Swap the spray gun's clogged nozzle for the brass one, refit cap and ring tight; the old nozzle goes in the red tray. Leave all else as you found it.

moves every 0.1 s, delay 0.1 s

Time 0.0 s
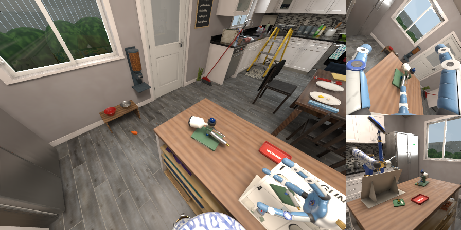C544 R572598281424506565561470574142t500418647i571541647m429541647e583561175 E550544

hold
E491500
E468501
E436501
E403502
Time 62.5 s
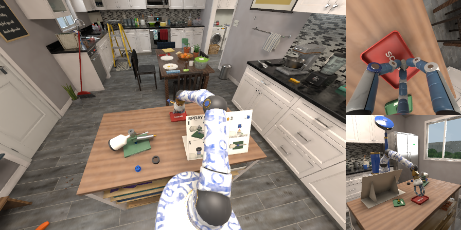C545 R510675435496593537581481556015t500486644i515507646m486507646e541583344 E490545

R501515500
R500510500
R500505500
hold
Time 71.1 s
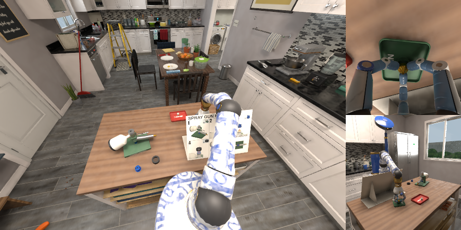C545 R558684413500600500570500429017t500482632i514508632m487508632e556585341 E490545

Ri495497497m505497497
hold
hold
R500498500
R500497500
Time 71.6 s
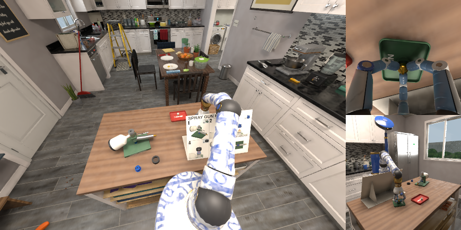C545 R558684413500600500570500429016t500482632i514508632m487507631e556585341 E490545

R500494500
R500491500
R500489499
R500488500
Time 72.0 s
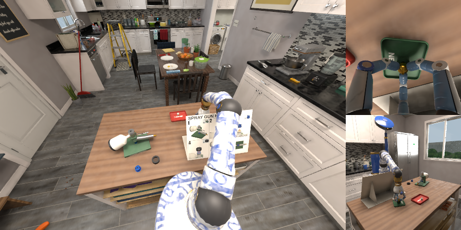C545 R558681413500600500570500429016t500482632i514508632m487507631e555583340 E490545

R500490500
R500494500
R500497500
hold
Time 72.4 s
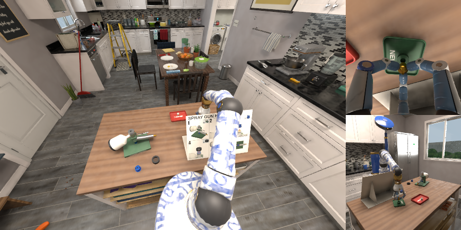C545 R558678413500600500570500429016t500482632i514508632m487507631e555582339 E490545

hold
hold
Rm504497498
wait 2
R496498500501496500500
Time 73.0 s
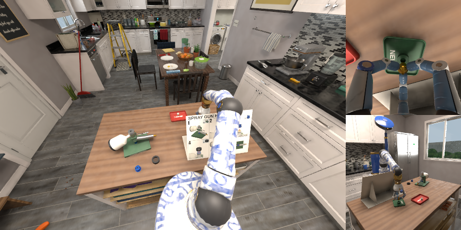C545 R558678413500600500570500429016t500482632i514508632m487507632e555582339 E490545

R490495500502490500500
R482491499504481500500e502489493
R476488499506472500500
R470485499508464499500
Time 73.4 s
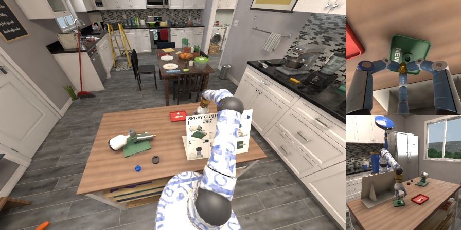C545 R552675413500600505584503445016t500482632i514508632m487507632e555577336 E490545

R464484499509459497500t500505497i495496497m505496496
R462483499509457496500i494495496m506495495
R462483499509457495500m507495495e498484489
R463483499510457493500e498486490
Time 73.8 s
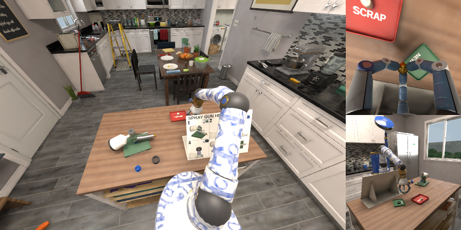C545 R537668414499598518600500504016t500483632i514507631m487507631e553568331 E490545

R463483500510458491500e495487491
R462483499510459490500i493496496e493488492
R462484498510459490500
R463484495509458489500
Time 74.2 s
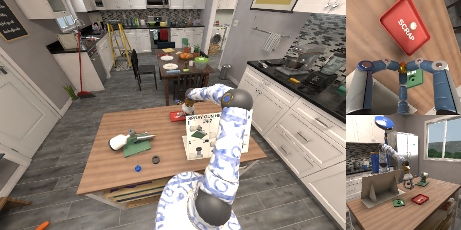C545 R521661414497595532576482562016t500482632i514507632m487507631e550563327 E490545

R463484491508459488500
R464485488508459488500
R464486486508459488500e501493493
R465487485508460488500e502495494
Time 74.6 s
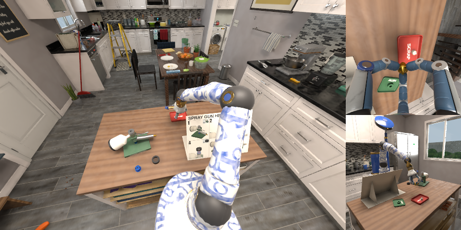C545 R504654410492591540521462590016t500482632i514507632m487506631e548558324 E490545

R465487485509460487500e499495494
R464487485510460486500
R464487484510460486500
R464487484511461486500
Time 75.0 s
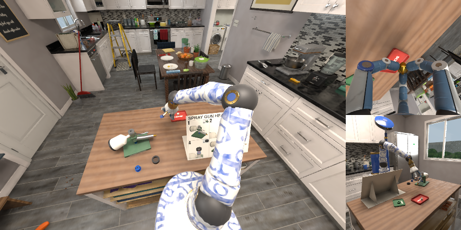C545 R490649405485588545466452581016t500482632i514507632m487506631e547556322 E490545

R465486484512462485500e496496497
R464486484512462484500
R465488484512462483500
R466489483510463482500
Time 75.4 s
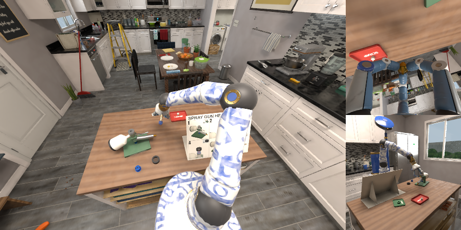C545 R474643398478584550418456538016t500482632i514507632m487506631e545555320 E490545

R467489480508464480500
R469490478503464479500e493510513
R471491476499463477500e491515519
R472492475496462477500e485517521
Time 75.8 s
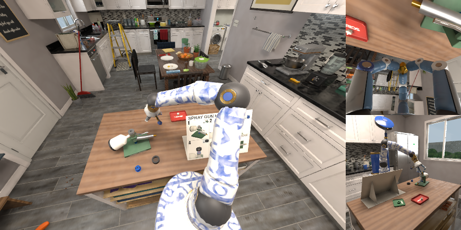C545 R458638388477587544404487476016t500482632i514507632m487506631e540558325 E490545

R472493474495462478500e478518520
R472493473493461480500e473519520
R473493474492461481500e468520518
R473494474491460484500e464521517
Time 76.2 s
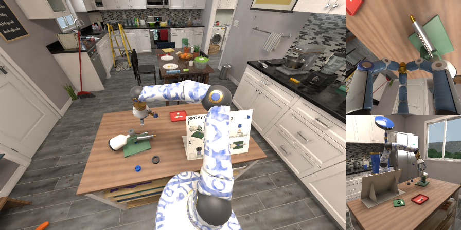C545 R448635377485595527428508431016t500482632i514507632m487506631e533563332 E490545

R473495474490460486500e462521513
R476499478490465489500e464520510
R481504482491471492500e469519507
R487509487494480496500e479515506
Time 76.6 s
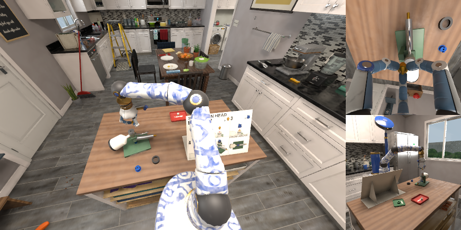C545 R437634366496600507479506402016t500482632i514507632m487506631e517572338 E490545

R493511492497489498500
R497510497499495499500
R499508499
Rt500506496i494495495m506495496
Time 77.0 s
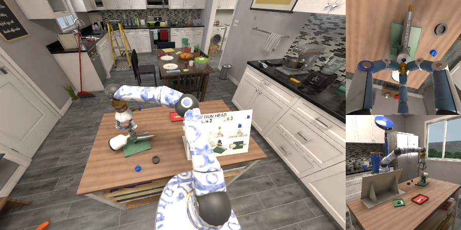C545 R433638362500600500500500400016t500482632i514507632m487506631e511577340 E490545

hold
hold
hold
hold
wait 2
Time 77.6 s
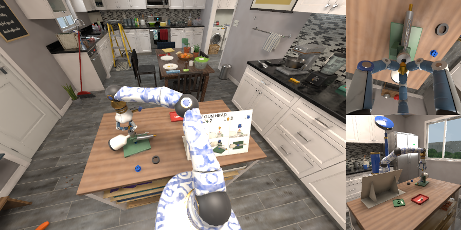C545 R433639362500600500500500400016t500482632i514507631m487506631e511578340 E490545

R500502500
R500505499
R500507499
R500508499
R500508499
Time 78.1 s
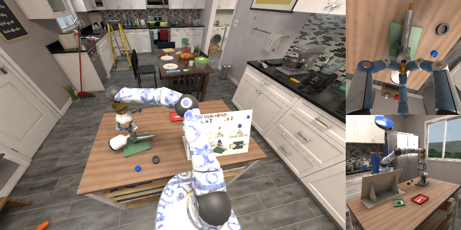C545 R433641362500600500500500400016t500482632i514507631m487506631e511578340 E490545

R500507499
R500504500
R500502500
R500501500
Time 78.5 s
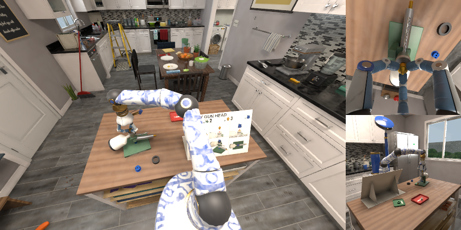C545 R433644361500600500500500400016t500483632i514507631m487506631e511579341 E490545

hold
hold
R500501500
R500502500
R500504500
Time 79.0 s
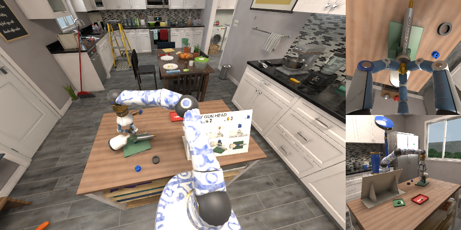C545 R433645361500600500500500400016t500483632i514507631m487506631e512579341 E490545

R500505500
R500504500
R500502500
hold
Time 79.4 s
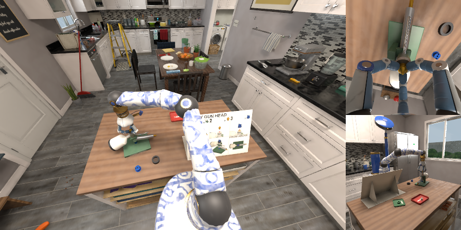C545 R432646361500600500500500400016t500482631i514507631m487506631e511580341 E490545

R500501500
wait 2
Rt500503498i497497498m503498498
R500500501t500501500i499500500m501500500
Rt500499500i501501500m499500500
R500499500t500498500i501501500m498500500
R500496500t500497500i502501500m498501500
R500491500t500497500i502501500m497501500
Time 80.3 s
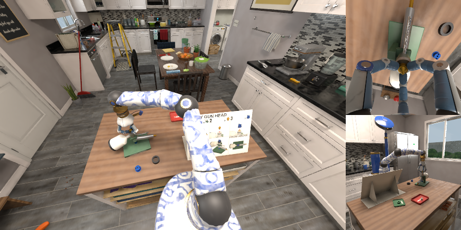C545 R433646361500600500500500400019t500481632i515509632m486507632e512579341 E490545

R501483500t500495500i505503500m493504500
R501477500m494504501
R500474500t500497501i504502501e498494496
R500475500m498502501
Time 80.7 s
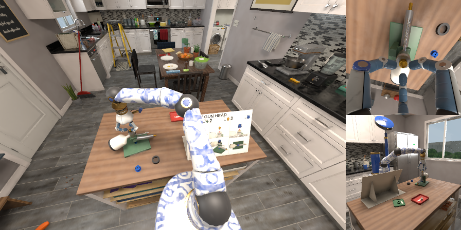C545 R433639361500600500500500400029t500476632i519511632m480510632e511577339 E490545

R500481500
R500488499i501501500
R500494500
hold
